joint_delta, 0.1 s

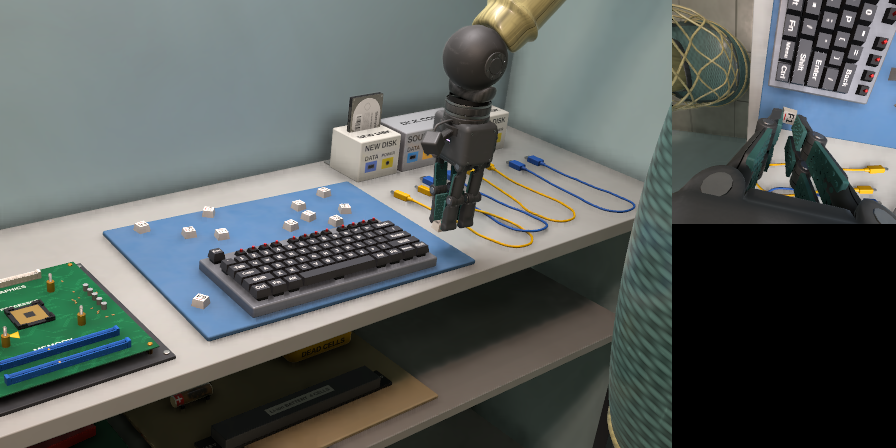R joints 132 34 36 132 -77 -49 4, 536 -143 69, 0 0 -100, 95 -30 0, 15. Torso joints 583. Base. Camera -138 889 616, 59 -68 -43, -73 -68 8

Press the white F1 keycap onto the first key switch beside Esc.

R478454543453540492489493 T501 B500500500
